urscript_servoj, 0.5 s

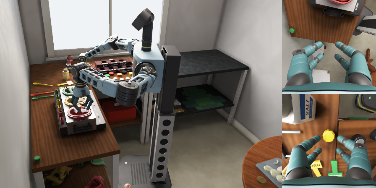R joints 84 58 -121 58 -71 58 70, 496 -501 33, -1 0 -100, -27 96 0, 40, tips 19 -28 131, 19 28 131, -19 28 131, -19 -28 131. L joints 112 69 -103 116 -80 93 -108, 418 279 278, -1 0 -100, -90 -43 1, 31, tips 18 23 131, 19 -24 131, -19 -23 131, -19 23 131. Torso joints 752. Base. Camera 258 1417 1013, -12 -86 -49, -99 10 6
servoj([1.4639, 1.0059, -2.1134, 1.0063, -1.2472, 1.0158, 1.2175]) # right
rq_move(163) # right
set_thumb([0.019, -0.028, 0.131]) # right
set_index([0.019, 0.028, 0.131]) # right
set_middle([-0.019, 0.028, 0.131]) # right
set_ring([-0.019, -0.028, 0.131]) # right
servoj([1.9470, 1.2041, -1.8034, 2.0305, -1.3943, 1.6204, -1.8864]) # left
rq_move(185) # left
set_thumb([0.018, 0.023, 0.131]) # left
set_index([0.019, -0.024, 0.131]) # left
set_middle([-0.019, -0.023, 0.131]) # left
set_ring([-0.019, 0.023, 0.131]) # left
set_torso([0.752])
set_base([0.000, 0.000, 0.0000])

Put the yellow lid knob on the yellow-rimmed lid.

servoj([1.4266, 0.9838, -2.1072, 0.9735, -1.2329, 0.9908, 1.2051]) # right
rq_move(168) # right
set_thumb([0.019, -0.023, 0.132]) # right
set_index([0.019, 0.023, 0.131]) # right
set_middle([-0.019, 0.023, 0.131]) # right
set_ring([-0.019, -0.023, 0.131]) # right
rq_move(184) # left
set_ring([-0.019, 0.023, 0.130]) # left
